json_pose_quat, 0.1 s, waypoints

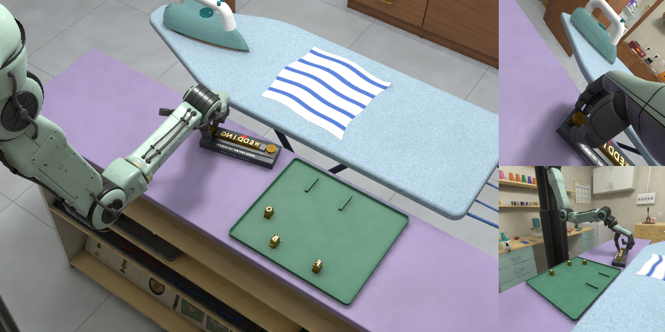R 572 298 50, 3 3 -100, 62 78 4, 35, tips 19 29 148, 31 83 150, 8 83 150, -14 48 80. Camera 43 -875 1408, 31 57 -76, 87 -49 -1
{"arm": {"position": [0.572, 0.298, 0.050], "rotation": [0.009, 0.327, 0.945, 0.017], "gripper": 0.035, "thumb": [0.019, 0.029, 0.148], "index": [0.031, 0.083, 0.150], "middle": [0.008, 0.083, 0.150], "ring": [-0.014, 0.048, 0.080]}}

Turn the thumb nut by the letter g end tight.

{"arm": {"rotation": [0.009, 0.167, 0.986, 0.014], "index": [0.031, 0.084, 0.150], "middle": [0.008, 0.084, 0.150], "ring": [-0.013, 0.048, 0.080]}}
